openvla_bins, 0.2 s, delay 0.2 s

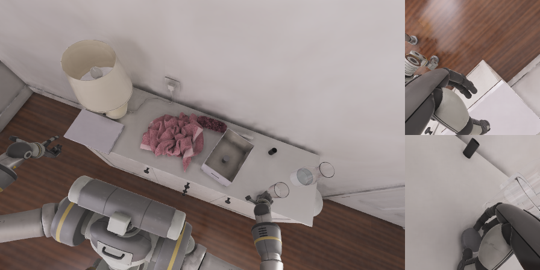R 309 343 1115, -13 37 92, 75 -57 34, 19, tips 14 17 90, 14 60 91, 5 37 54, -8 34 49, -18 33 45. L -685 34 974, 24 -55 80, 29 -74 -60, 45, tips 13 -11 105, 19 -68 105, 5 -68 105, -8 -34 56, -18 -32 50. Camera 1114, 13 -37 -92

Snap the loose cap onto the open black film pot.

124 114 114 128 128 128 11 128 128 128 128 128 128 128 128 128 127 129 127 128 129 127 128 128 128 128 128 128 143 128 128 128 128 128 128 128 128 128 128 128 128 128 128 128
